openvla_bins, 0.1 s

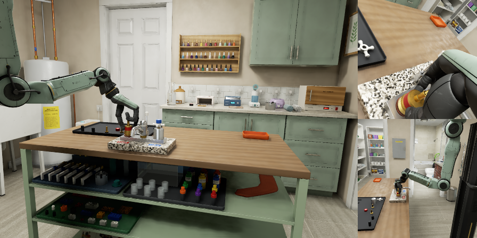R -241 36 1100, -2 98 17, 95 -3 32, 14, tips 20 33 148, 20 80 150, 8 53 84, -13 49 75. Base. Camera 1143, 2 -99 -17

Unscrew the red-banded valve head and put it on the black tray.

129 128 127 128 107 124 1 128 129 128 128 128 128 128 128 126 128 128 128 128 128 128
